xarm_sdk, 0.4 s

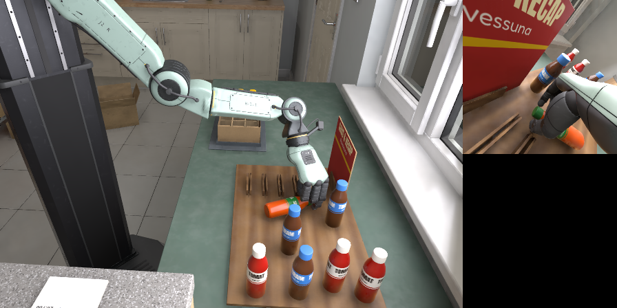R 577 418 819, 1 0 -100, 91 -41 1, 21, tips 20 28 149, 20 84 150, 8 52 90, -13 48 80. Base. Camera 944 -266 1467, -59 58 -55, 70 72 1
arm.set_servo_cartesian([576.5, 418.0, 819.5, 179.5, -0.2, 65.9])
arm.set_gripper_position(157)
arm.move_thumb(19.7, 27.9, 148.6)
arm.move_index(19.8, 84.1, 149.9)
arm.move_middle(7.9, 52.4, 89.7)
arm.move_ring(-13.4, 48.2, 79.9)
base.move(0.0, 0.0, 0.0)

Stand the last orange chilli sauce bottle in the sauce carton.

arm.set_servo_cartesian([576.4, 417.9, 819.7, 179.5, -0.3, 65.9])
arm.set_gripper_position(98)
arm.move_thumb(19.6, 32.9, 148.6)
arm.move_index(20.8, 79.1, 149.9)
arm.move_middle(7.8, 53.0, 89.6)
arm.move_ring(-13.4, 48.2, 80.0)
base.move(0.1, 0.0, 0.0)
